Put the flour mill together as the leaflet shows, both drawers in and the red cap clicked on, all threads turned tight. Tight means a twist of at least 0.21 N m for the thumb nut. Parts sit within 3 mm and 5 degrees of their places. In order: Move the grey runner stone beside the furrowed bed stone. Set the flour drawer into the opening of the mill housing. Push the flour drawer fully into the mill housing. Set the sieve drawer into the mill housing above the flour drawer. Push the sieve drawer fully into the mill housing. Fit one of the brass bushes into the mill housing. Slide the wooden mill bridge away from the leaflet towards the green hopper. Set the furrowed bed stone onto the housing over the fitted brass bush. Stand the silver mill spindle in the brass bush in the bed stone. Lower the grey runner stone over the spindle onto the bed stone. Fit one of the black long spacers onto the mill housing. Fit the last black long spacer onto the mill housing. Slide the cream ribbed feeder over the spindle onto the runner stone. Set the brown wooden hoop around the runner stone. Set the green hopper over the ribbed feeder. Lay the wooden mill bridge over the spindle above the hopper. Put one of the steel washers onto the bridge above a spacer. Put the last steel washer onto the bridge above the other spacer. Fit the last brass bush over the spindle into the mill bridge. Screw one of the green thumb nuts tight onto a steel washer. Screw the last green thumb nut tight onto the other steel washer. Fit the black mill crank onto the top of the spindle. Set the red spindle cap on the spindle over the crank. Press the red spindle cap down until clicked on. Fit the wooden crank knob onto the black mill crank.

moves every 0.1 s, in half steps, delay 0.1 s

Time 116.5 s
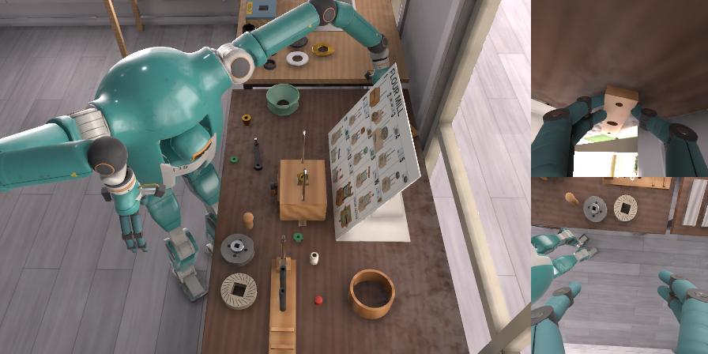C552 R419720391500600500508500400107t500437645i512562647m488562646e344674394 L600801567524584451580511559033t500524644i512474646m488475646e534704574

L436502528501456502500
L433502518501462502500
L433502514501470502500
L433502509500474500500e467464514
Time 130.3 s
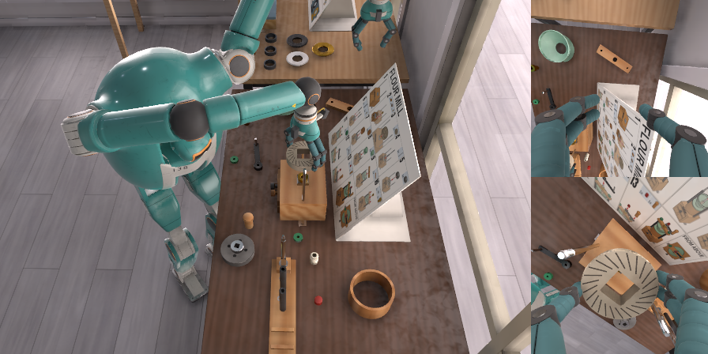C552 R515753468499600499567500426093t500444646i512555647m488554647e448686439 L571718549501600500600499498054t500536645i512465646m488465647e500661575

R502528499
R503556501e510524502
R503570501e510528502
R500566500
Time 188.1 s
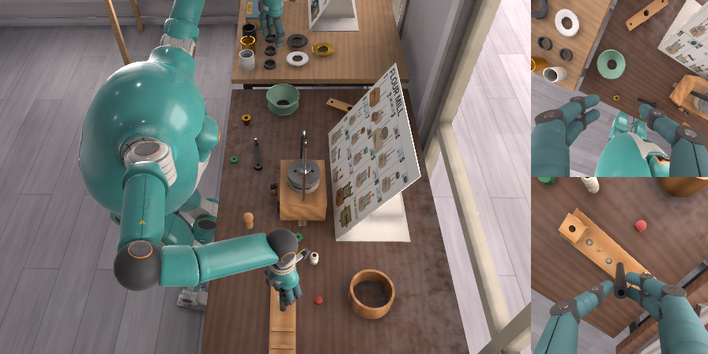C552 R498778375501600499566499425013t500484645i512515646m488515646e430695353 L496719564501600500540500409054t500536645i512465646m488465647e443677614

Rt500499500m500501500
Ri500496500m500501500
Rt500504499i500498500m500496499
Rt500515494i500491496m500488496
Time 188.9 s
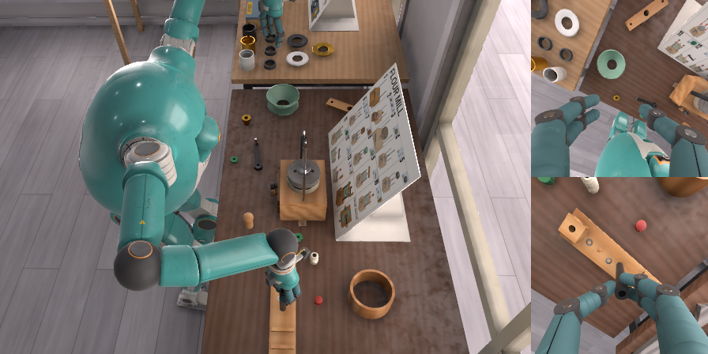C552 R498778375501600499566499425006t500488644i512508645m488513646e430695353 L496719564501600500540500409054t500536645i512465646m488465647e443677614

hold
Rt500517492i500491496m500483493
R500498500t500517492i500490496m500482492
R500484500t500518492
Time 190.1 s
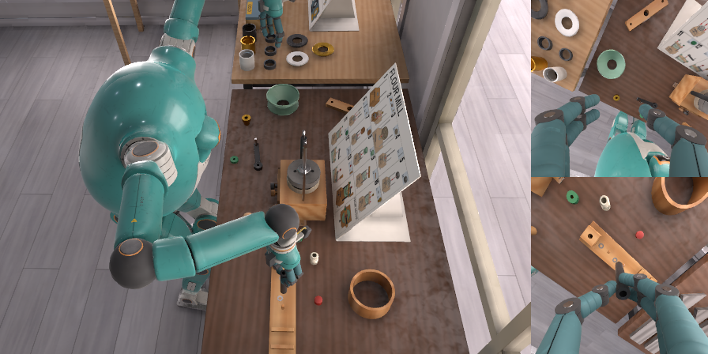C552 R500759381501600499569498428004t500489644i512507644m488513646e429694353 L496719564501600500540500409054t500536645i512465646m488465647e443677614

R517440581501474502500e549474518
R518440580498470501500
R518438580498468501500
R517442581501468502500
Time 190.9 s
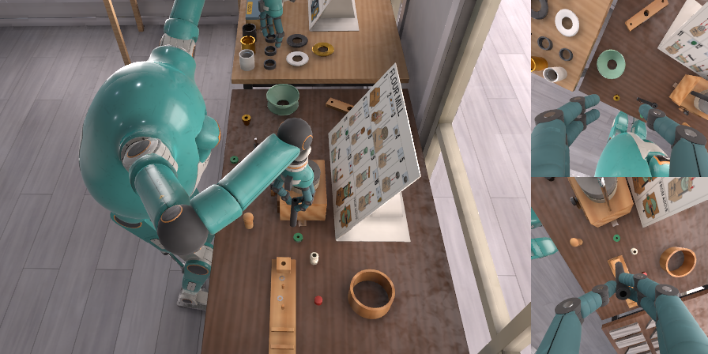C552 R507733417501600499594499465004t500489644i512507644m488513646e452682364 L496719564501600500540500409054t500536645i512465646m488465647e443677614

R518444585500468500500e552464554
R518448585500472500500e552468559
R519452582500476500500e549472561
R519464578502480499500e543476559
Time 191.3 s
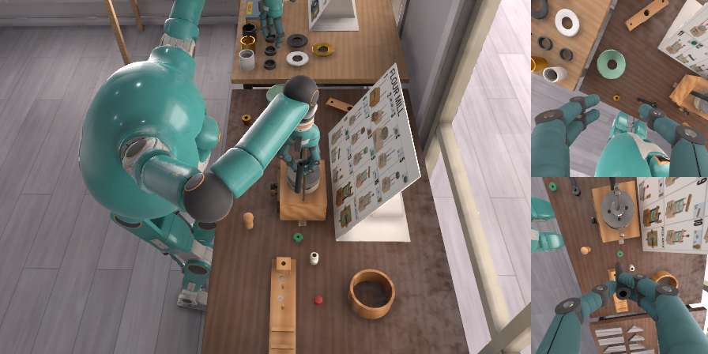C552 R511721436501600499599499487004t500489644i512507644m488513646e464674376 L496719564501600500540500409054t500536645i512465646m488465647e443677614

R516480568500484500500e535482552
R511494548
R506504530500498500500
R503506514
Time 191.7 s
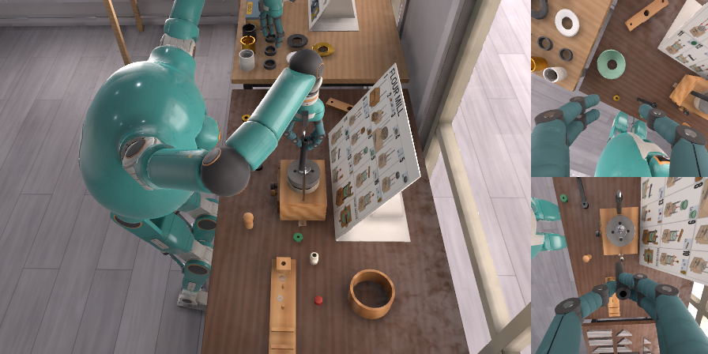C552 R515717449501600498600499496004t500489644i512507644m488513646e472670387 L496719565501600500540500409054t500536645i512465646m488465647e443677614

hold
R500500500
hold
hold
R503508501500500496500
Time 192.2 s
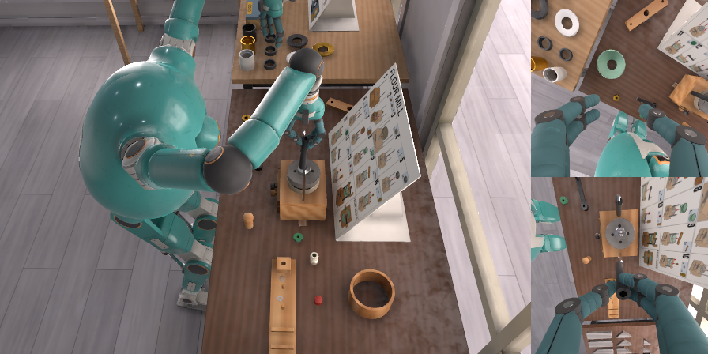C552 R515718450501600499600499496004t500489644i512507644m488513646e473670389 L496719564501600500540500409054t500536645i512465646m488465647e443677614

R504514503498500492500
R502516504498500492500
R501514502
R500514500
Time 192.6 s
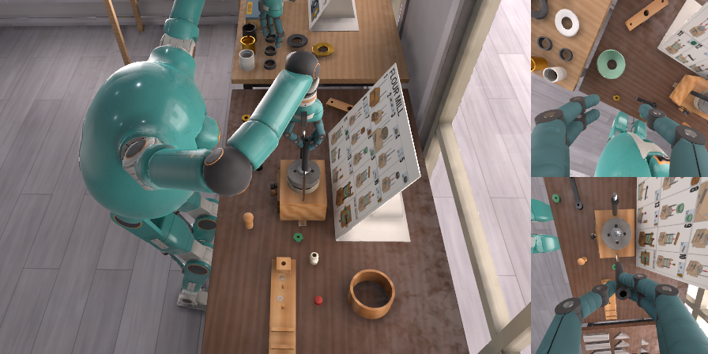C552 R515721451506600498600494496004t500489644i512507644m488513646e473670388 L496719564501600500540500409054t500536645i512465646m488465647e443677614

R500514500
R500508500
hold
R500500500
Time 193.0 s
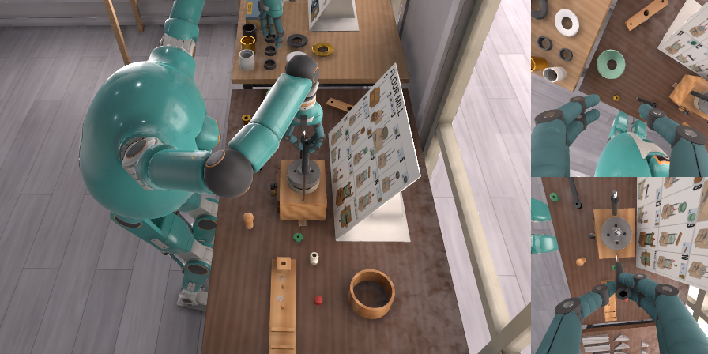C552 R515723451506600498600494496004t500489644i512507644m488513646e473671388 L496719564501600500540500409054t500536645i512465646m488465647e443677614

hold
R500504500
R500518500
R500536500
R500548500
R500552500e507514496
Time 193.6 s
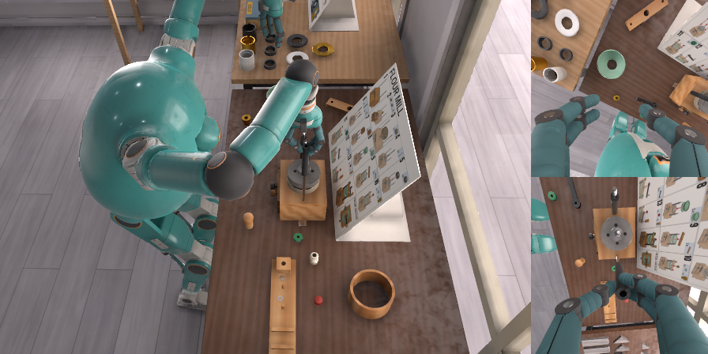C552 R515727451506600498600494496004t500489644i512507644m488513646e474673387 L496719564501600500540500409054t500536645i512465646m488465647e443677614

R501554502e507514496
R501554502e508514498
R500554500
R502552499
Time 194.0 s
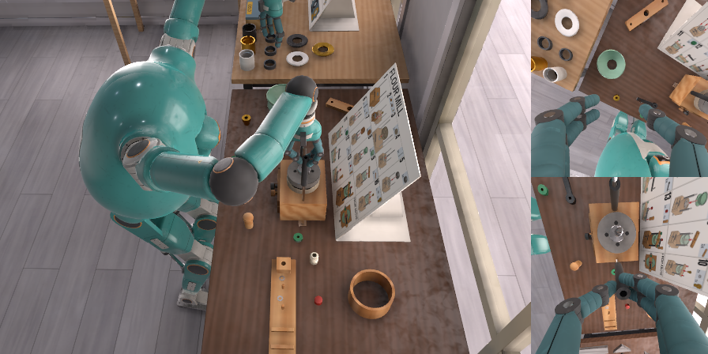C552 R515739451506600498600494496004t500489644i512507644m488513646e476676386 L496719564501600500540500409054t500536645i512465646m488465647e443677614

R503554501
R503552501
R503548501
R503542501t500521488i500488494m500479490
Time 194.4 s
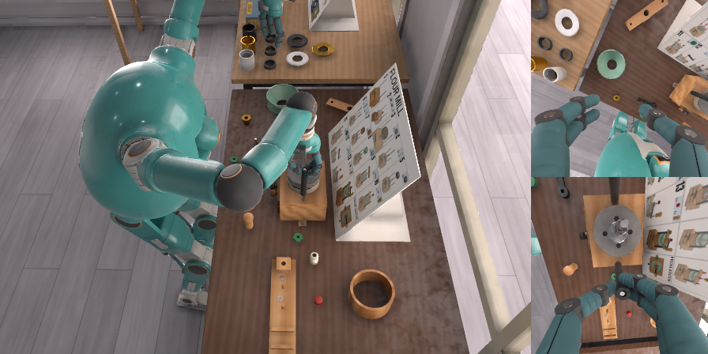C552 R515751451505600498600494497004t500489644i512507644m488513646e478681386 L496719564501600500540500409054t500536645i512465646m488465647e443677614

R503530501t500523487i500487494m500478490
R503518501
R503508501
hold
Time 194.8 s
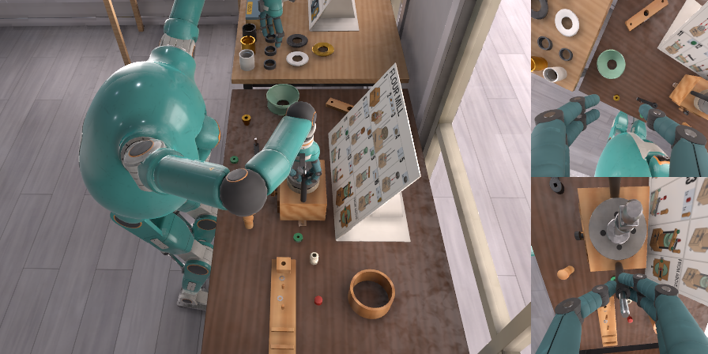C552 R515757451505600498600494497003t500489644i512506644m488512646e480684385 L496719564501600500540500409054t500536645i512465646m488465647e443677614

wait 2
R501500502t500518491i500490496m500483493
Rt500506498i500497499m500494498
Rt500499500i500501500m500501500
Rt500498500i500502500m500502500
Rt500497500i500503500m500503500
Rt500497500i500504500m500503500
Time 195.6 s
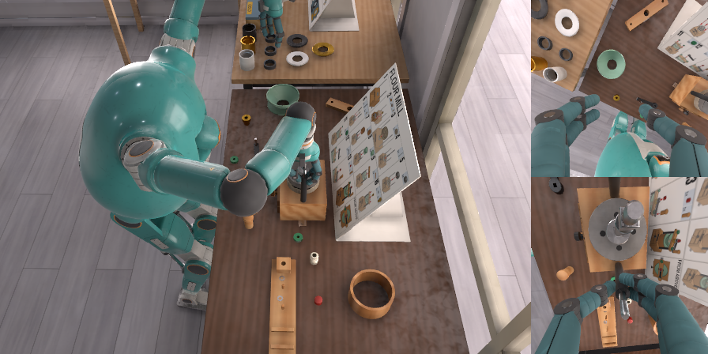C552 R515757451506600498600494497007t500487644i512507644m488515647e480684385 L496719564501600500540500409054t500536645i512465646m488465647e443677614

Rt500490500i500514501m500507499
Rt500492501i500513502
Rm500504500
hold
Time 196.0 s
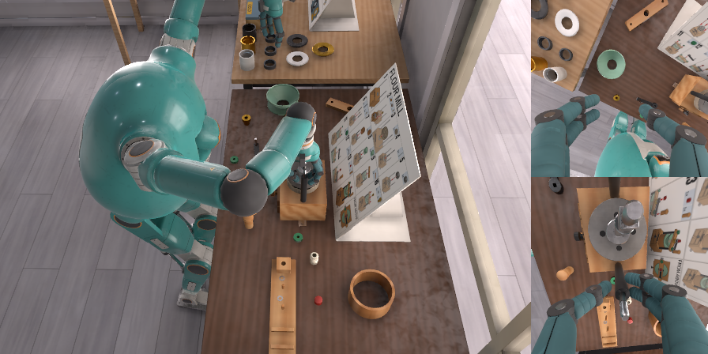C552 R515758451506600498600494497020t500481645i512515645m488520646e480684386 L496719564501600500540500409054t500536645i512465646m488465647e443677614

Rt500499500
Rt500499500
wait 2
R498480501e493482504
R498460496t500498500i500503500m500502500e488480499
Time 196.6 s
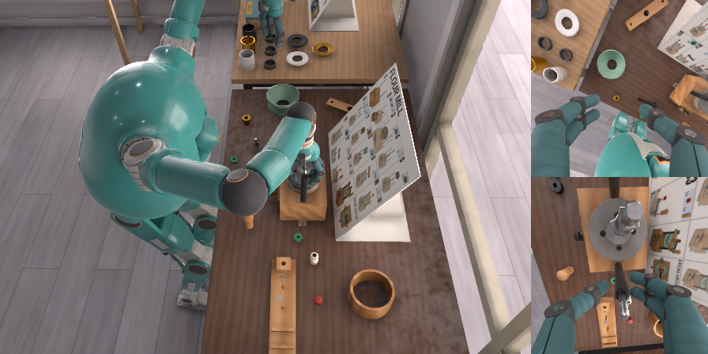C552 R515757451506600498600494497028t500477645i512522646m488522646e480684386 L496719564501600500540500409054t500536645i512465646m488465647e443677614

R502448477500502500500e477480485
R507454452501504502500i500502500
R514488430502506504500
R516524416502510504500
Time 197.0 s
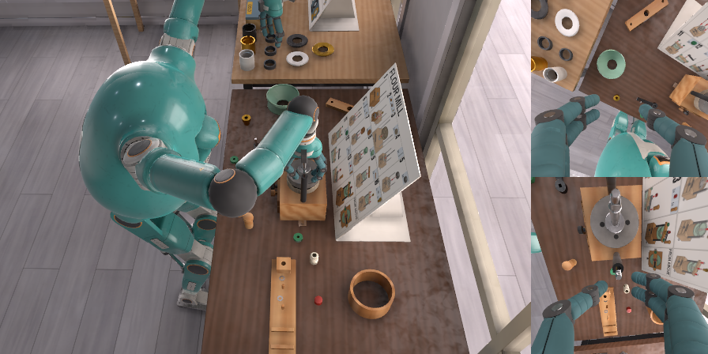C552 R516747444505600498600495495032t500475645i512524646m488524647e475680382 L496719565501600500540500409054t500536645i512465646m488465647e443677614

R518550412502512504500
R518558417501512502500
R515566423501512502500
R514572430501512502500e482528473
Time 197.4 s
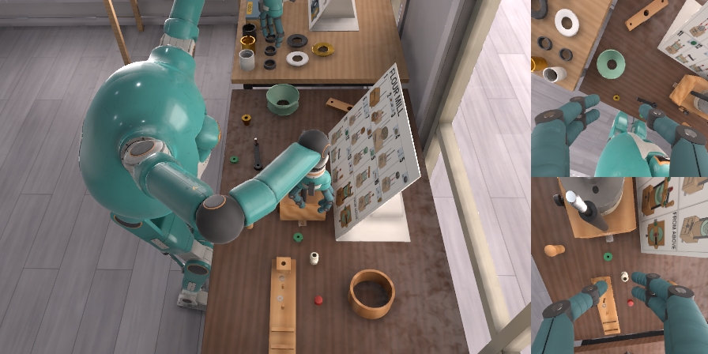C552 R520758425503600499599497486032t500475645i512524646m488524647e468687372 L496719564501600500540500409054t500536645i512465646m488465647e443677614

R513580442501512502500e491526482
R510586454503512501500e499528489
R507584470503510501500
R505570484501506502500
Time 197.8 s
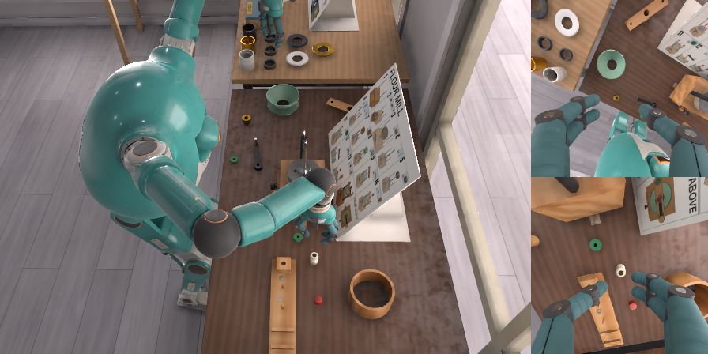C552 R522776413501600501597499477032t500475645i512524646m488524647e466693368 L496719564501600500540500409054t500536645i512465646m488465647e443677614

R503552492500504500500
R501536497
R500518500
hold
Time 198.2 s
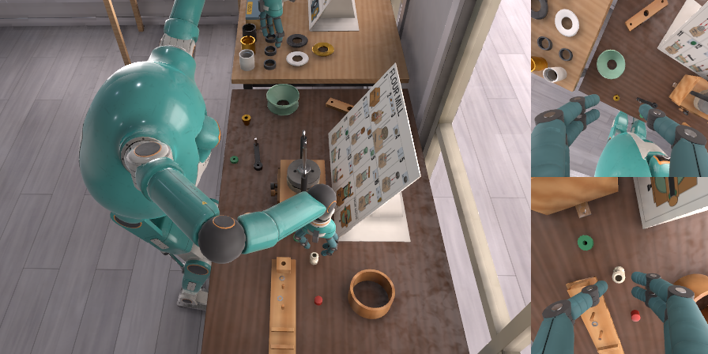C552 R523787412501600501597500475032t500475645i512524646m488524647e468698368 L496719564501600500540500409054t500536645i512465646m488465647e443677614

hold
R496516497
R493530495498500501500
R494538496
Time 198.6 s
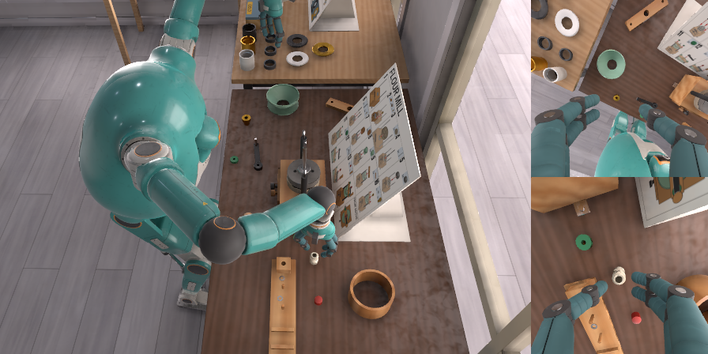C552 R522789411500600501597500475032t500475645i512524646m488524647e468699368 L496719564501600500540500409054t500536645i512465646m488465647e443677614

R499538498
R500532500
R500520500
R500510500
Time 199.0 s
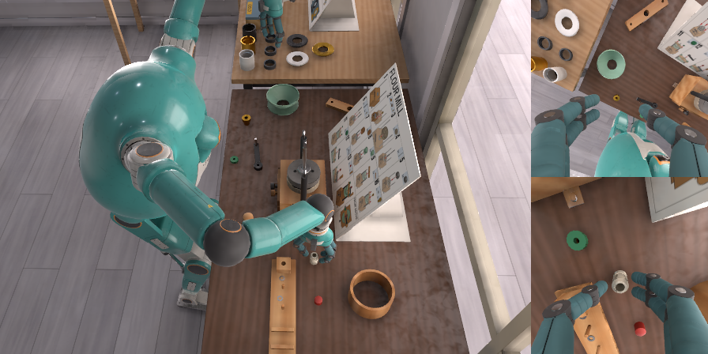C552 R522796411500600500597500475032t500475645i512524646m488524647e470702368 L496719564501600500540500409054t500536645i512465646m488465647e443677614

R500504500
hold
hold
Rt500504500i500496500m500496500
Rt500512500i500488500m500488500
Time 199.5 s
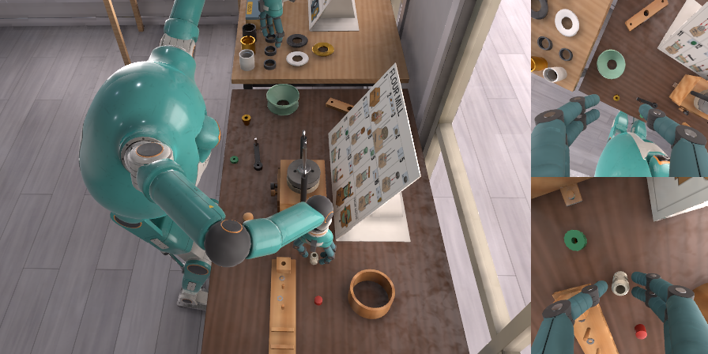C552 R522797411500600500597500475032t500475645i512524646m488524647e470703368 L496719564501600500540500409054t500536645i512465646m488465647e443677614

hold
Rt500504499i500497499m500497499
Rt500511495i500492496m500492496
Rt500519491i500486494m500486494
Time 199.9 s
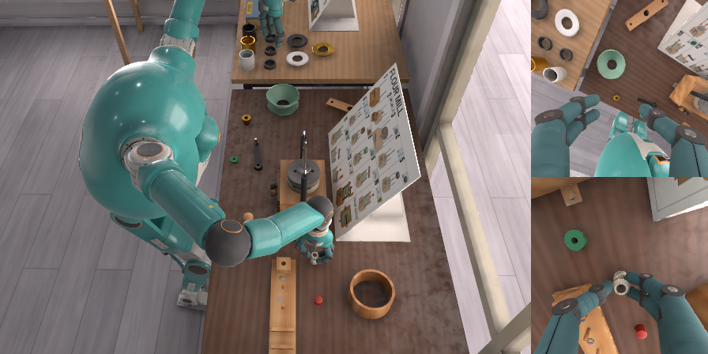C552 R522797411500600500597500475016t500483645i512516646m488516647e470703368 L496719564501600500540500409054t500536645i512465646m488465647e443677614

Rt500522489i500483493m500483493
Rt500522489i500482493m500482493
Rt500522488i500481492
hold
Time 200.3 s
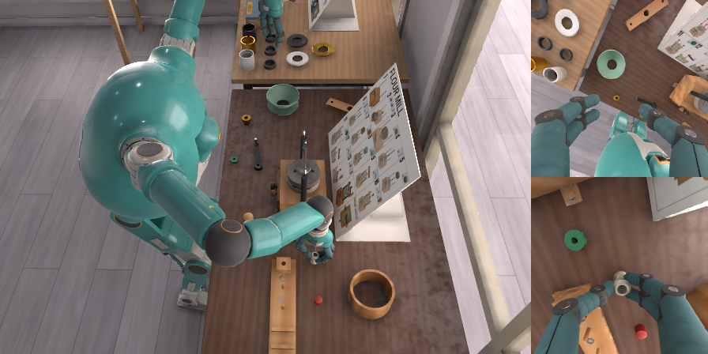C552 R522797411500600500597500475011t500486644i512515645m488514645e470703368 L496719564501600500540500409054t500536645i512465646m488465647e443677614

Rt500522489i500482493
R500498500t500521489
R500482500
R501462502500498500500
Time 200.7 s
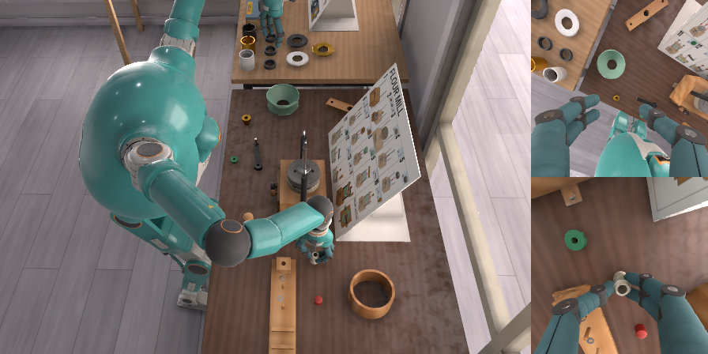C552 R521797411500600500597500475011t500486644i512515646m488514646e470703368 L496719564501600500540500409054t500536645i512465646m488465647e443677614

R502438504500494500500
R505420509500490500500e486464498
R511410517500484500500e495460507
R515406526500480500500t500520490m500483493e505466513
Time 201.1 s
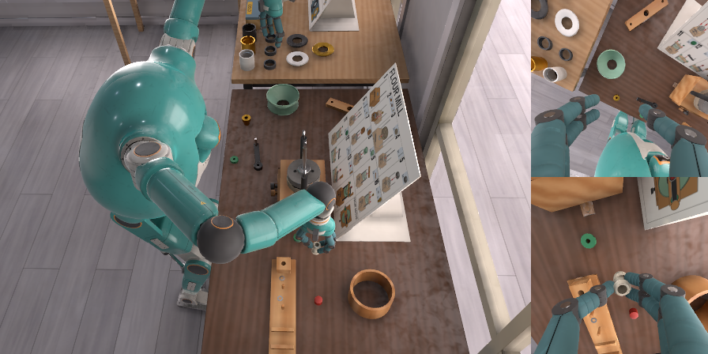C552 R523782412501600500598499480011t500486644i512515646m488514646e468698367 L496719564501600500540500409054t500536645i512465646m488465647e443677614

R518408536500476500500e507468519
R520410544498474501500
R520414553498474501500
R516418559500474500500
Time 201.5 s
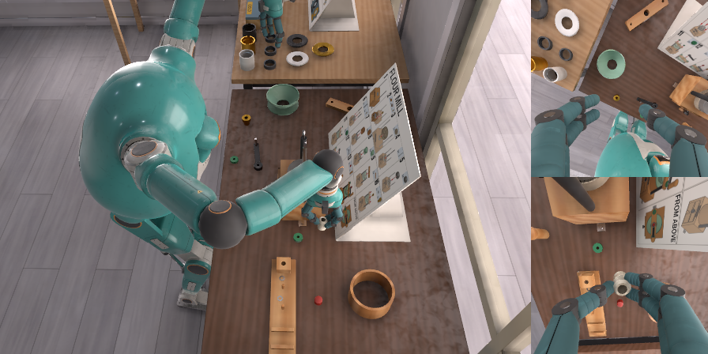C552 R527762421501600500600499498011t500486644i512515646m488514646e469690371 L496719564501600500540500409054t500536645i512465646m488465647e443677614

R512424563500474500500
R508428568500474500500e525466545
R501430573500472500500
R495432574500472500500
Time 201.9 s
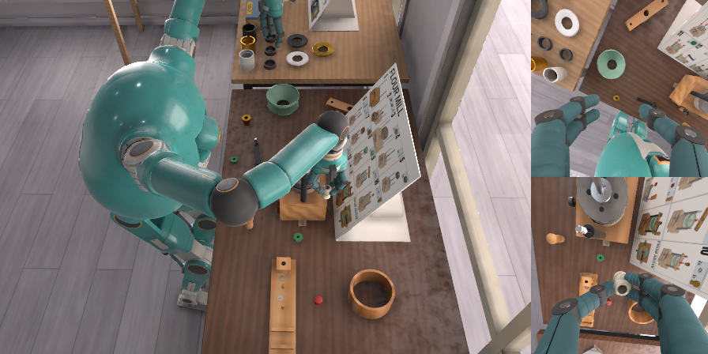C552 R529747433501600500599499516011t500486644i512515646m488514646e475684380 L496719564501600500540500409054t500536645i512465646m488465647e443677614

R487436576500474500500
R482442579500476500500
R474448581500478500500
R464456579500480500500e509466549
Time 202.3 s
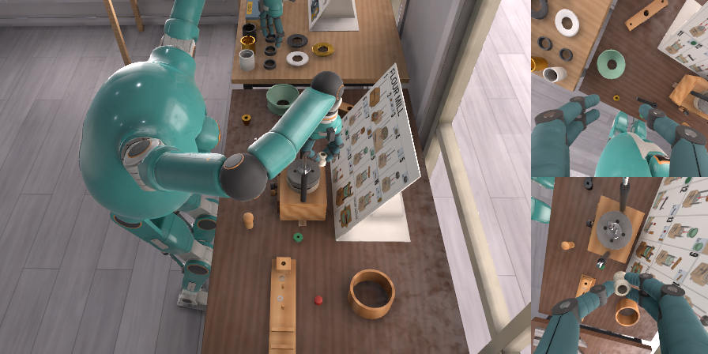C552 R526732452501600500593499537011t500486644i512515646m488514646e480678390 L496719564501600500540500409054t500536645i512465646m488465647e443678614

R457474566498484501500e503472537
R457488553500488500500
R466502535500494500500
R477506521
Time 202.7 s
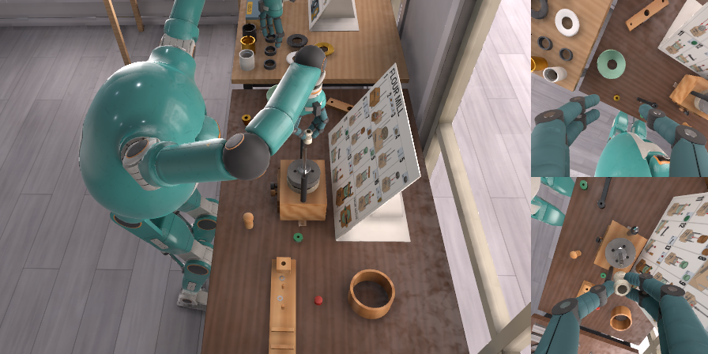C552 R517727466501600500588499547011t500486644i512515646m488514646e481673399 L496719565501600500540500409054t500536645i512465646m488465647e443678614

R488508511
hold
hold
hold
R507506501505500497500
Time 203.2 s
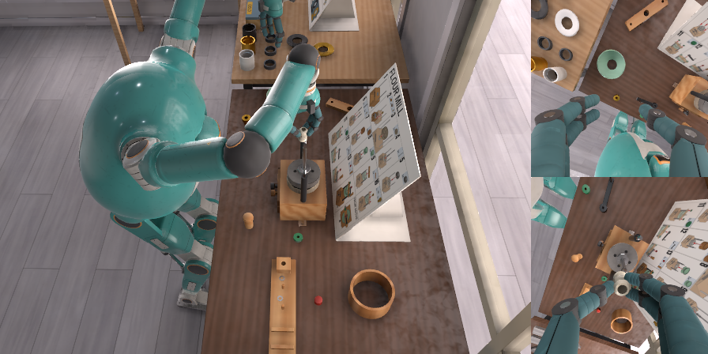C552 R515728468501600500588499547011t500486644i512515646m488514646e482672400 L496719564501600500540500409054t500536645i512465646m488465647e443678614

R512512501508500494500
R509514500506500495500
R504514500
R502516499
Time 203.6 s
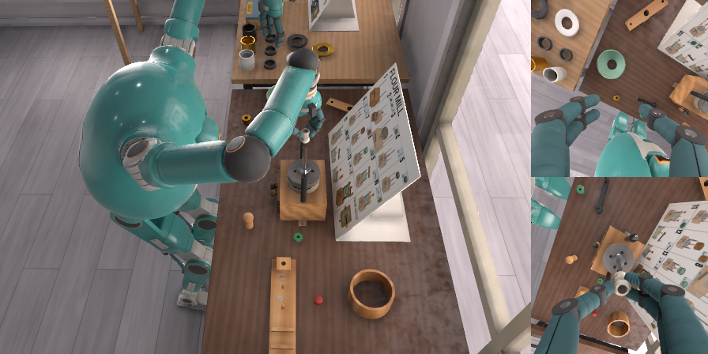C552 R516730468504600504588495547011t500486644i512515646m488514646e482674398 L496719564501600500540500409054t500536645i512465646m488465647e443678614

R500520500
R500524500
R500526500
R500520500t500519491i500482492
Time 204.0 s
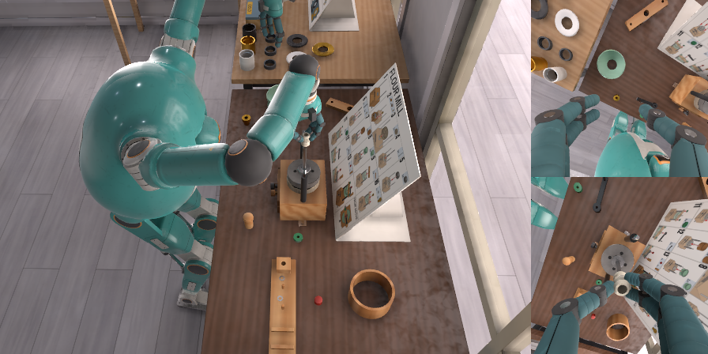C552 R517734468504600504588494547011t500486644i512515646m488514646e482676397 L496719564501600500540500409054t500536645i512465646m488465647e443678614

R500514500
R500512500
R500512500
hold
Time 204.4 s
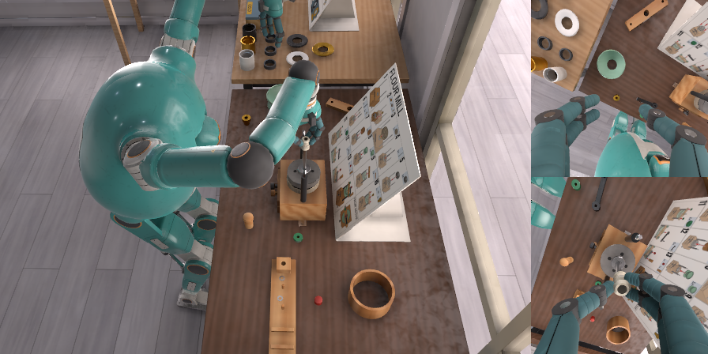C552 R517738468504600504588494547011t500486644i512515646m488514646e483677397 L496719564501600500540500409054t500536645i512465646m488465647e443678614

hold
hold
R502518499m500484493
R502536499e504508500
